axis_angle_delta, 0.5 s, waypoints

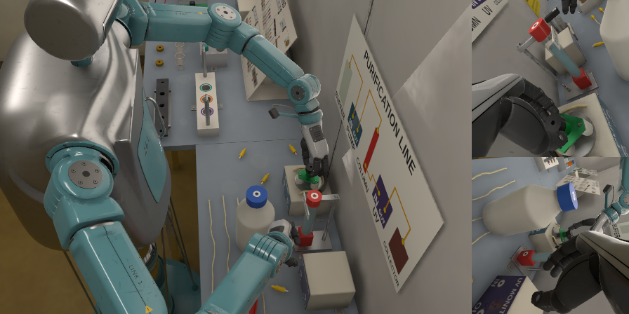R 430 -202 179, 47 -4 -88, 8 100 0, 36, tips 15 21 125, 21 72 126, 4 71 125. L 526 69 145, 0 1 -100, -37 93 1, 25, tips 15 -26 124, 22 -67 126, 4 -66 125. Base. Camera 252 -710 1146, 6 64 -77, 100 -8 1

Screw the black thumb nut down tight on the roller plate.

right position: 0.0 0.0 0.0; thumb: 0.0 0.0 0.0; index: 0.0 0.0 0.0; middle: 0.0 0.0 0.0
left position: -0.1 -0.1 0.0; rotation: 0.00 0.00 1.00 39.8; gripper: 3.6; thumb: 0.0 0.4 0.0; index: 0.0 -0.5 -0.1; middle: 0.0 -0.6 0.0
base: 0.0 0.0 0.0
